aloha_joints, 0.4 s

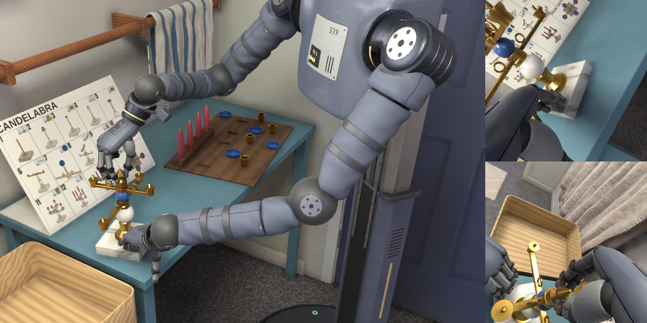R joints 24 33 -32 105 28 -71 23, 548 -187 212, -1 1 -100, 97 24 0, 12, tips 14 32 124, 24 58 126, 6 60 125, -10 41 58, -21 40 52. L joints 31 0 -42 49 66 -46 -77, 527 -68 32, 13 -15 -98, -13 98 -17, 96, tips 15 12 123, 21 -107 124, 4 -106 125, -13 -107 122, -28 -104 102. Torso joints 848. Base. Camera 735 935 882, -36 -79 -49, -91 40 3
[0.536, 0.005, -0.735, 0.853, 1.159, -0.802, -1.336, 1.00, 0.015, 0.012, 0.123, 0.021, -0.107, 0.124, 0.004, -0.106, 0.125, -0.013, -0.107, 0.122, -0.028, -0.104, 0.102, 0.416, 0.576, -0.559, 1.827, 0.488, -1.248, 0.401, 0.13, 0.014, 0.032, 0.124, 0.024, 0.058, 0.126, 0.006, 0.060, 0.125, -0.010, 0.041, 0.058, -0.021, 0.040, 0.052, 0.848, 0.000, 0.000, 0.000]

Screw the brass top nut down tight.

[0.542, 0.000, -0.740, 0.837, 1.150, -0.804, -1.331, 1.00, 0.015, 0.012, 0.123, 0.021, -0.106, 0.124, 0.004, -0.103, 0.126, -0.013, -0.107, 0.122, -0.028, -0.104, 0.102, 0.409, 0.280, -0.545, 1.780, -0.129, -1.699, 1.076, 0.01, 0.018, 0.047, 0.120, 0.022, 0.051, 0.123, 0.006, 0.054, 0.122, -0.011, 0.042, 0.057, -0.022, 0.042, 0.051, 0.848, 0.000, 0.000, 0.000]
